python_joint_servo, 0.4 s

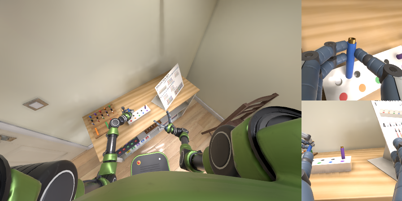R joints 27 -4 51 94 -102 -52, 444 -162 107, 85 45 26, 47 -88 0, 126, tips 0 -75 146, 12 74 147, -12 74 147. L joints -2 -11 96 63 -48 51, 552 125 107, 75 -6 -66, 5 -99 16, 9, tips 0 12 145, 12 -14 146, -12 -14 147. Torso joints 747. Base. Camera 101 -11 940, 54 -8 -84, -15 -99 0
right.servo_j([0.468, -0.078, 0.890, 1.649, -1.781, -0.910])
right.gripper.move(0.126)
right.move_thumb(0.000, -0.075, 0.146)
right.move_index(0.012, 0.074, 0.147)
right.move_middle(-0.012, 0.074, 0.147)
left.servo_j([-0.039, -0.198, 1.673, 1.091, -0.839, 0.898])
left.gripper.move(0.009)
left.move_thumb(0.000, 0.012, 0.145)
left.move_index(0.012, -0.014, 0.146)
left.move_middle(-0.012, -0.014, 0.147)
torso.move(0.747)
base.move(0.000, 0.000, 0.000)

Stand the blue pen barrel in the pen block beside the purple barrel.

right.servo_j([0.468, -0.076, 0.888, 1.649, -1.781, -0.911])
left.servo_j([-0.167, -0.167, 1.395, 1.751, -0.765, -0.156])
left.gripper.move(0.000)
left.move_thumb(0.000, -0.002, 0.139)
left.move_index(0.012, -0.003, 0.142)
left.move_middle(-0.012, -0.002, 0.142)
